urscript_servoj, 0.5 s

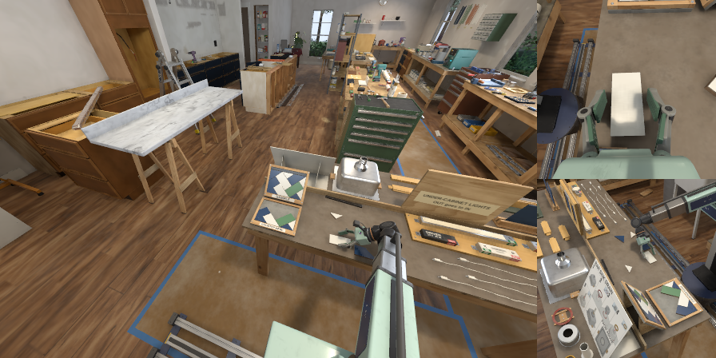R joints 18 72 94 87 46 -92 63, 624 -13 827, -3 76 -65, 100 3 0, 65. Torso joints 688. Base. Camera 35 196 1685, 71 23 -66, 31 -95 0
servoj([0.3093, 1.2500, 0.094, 0.087, 0.7956, -1.6077, 1.1059])
rq_move(81)
set_torso([0.688])
set_base([0.000, 0.000, 0.0000])

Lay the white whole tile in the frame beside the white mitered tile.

servoj([0.3086, 1.2462, 0.095, 0.088, 0.7939, -1.6036, 1.1032])
rq_move(188)
